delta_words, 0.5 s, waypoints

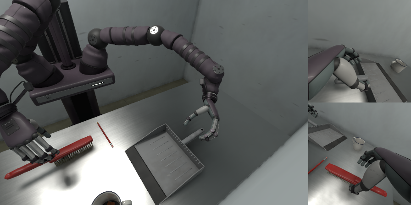R -333 483 295, 23 96 14, 64 -4 -77, 74, tips 15 -3 140, 21 86 141, 4 86 140, -13 87 136, -27 90 121. L 189 505 391, -68 53 -50, -56 7 83, 72, tips 15 2 140, 21 -86 140, 4 -86 140, -12 -86 136, -28 -89 121. Camera 608, 3 68 73, 100 -5 0

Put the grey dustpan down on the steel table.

R left 16 up 83 away 48 tipaway 0 open 1t500499500i500501500m500500500r500501500l500500500 L left 37 up 76 away 34 tipaway 0 open 3t500501500i500498500m500498500r500499500l500499500
